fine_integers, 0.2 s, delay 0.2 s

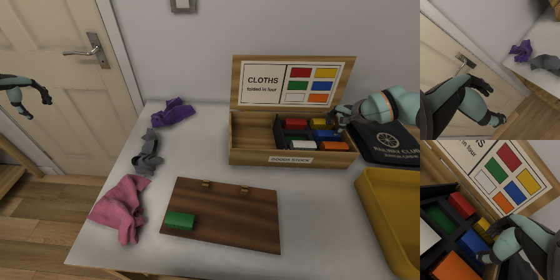R 674 -355 104, 4 1 -100, 100 7 4, 39, tips 12 13 104, 18 65 105, 3 65 106. L 540 509 242, 0 0 -100, -100 7 0, 50, tips 13 -8 105, 18 -70 106, 4 -70 105. Base. Head 5 38. Camera 160 8 562, 68 7 -73, 9 -100 -1
67421,-35513,10361,21308,22757,614,3938,1232,1322,10450,1792,6505,10529,329,6535,10570,53983,50863,24249,21393,-22951,-44,4982,1254,-774,10463,1819,-7022,10573,383,-7010,10498,0,0,0,876,6641

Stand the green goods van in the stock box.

67435,-35463,11882,21309,22776,612,3939,1235,1334,10451,1787,6486,10526,333,6542,10566,53984,50855,24247,21397,-22957,-52,4982,1265,-830,10453,1815,-7016,10571,388,-6993,10493,3,-15,0,878,6638
